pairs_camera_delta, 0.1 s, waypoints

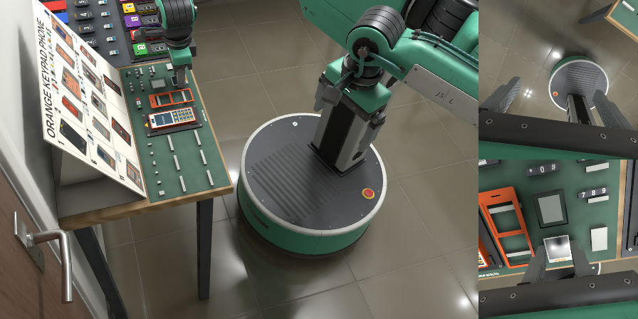R -163 -223 1232, -7 59 81, -30 -78 54, 35. L 194 -67 861, -7 59 81, -61 -67 43, 110. Base. Camera 893, 7 -59 -81

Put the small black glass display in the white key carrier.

R: position x=-1 y=+0 z=-17 rotation rx=+0.0 ry=+0.4 rz=+0.0 grip=-2 | L: position x=+0 y=+0 z=+0 | base forward=+0 left=+0 turn_left=+0.0
